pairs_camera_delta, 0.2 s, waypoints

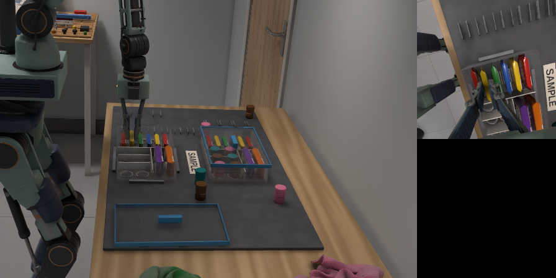R -240 -21 1852, -8 91 40, 99 2 16, 14. Base. Camera 822, 8 -91 -41

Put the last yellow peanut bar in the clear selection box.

position x=-1 y=+9 z=+5 rotation rx=-0.5 ry=+0.0 rz=+0.0 grip=-3 | base forward=+0 left=+0 turn_left=+0.0
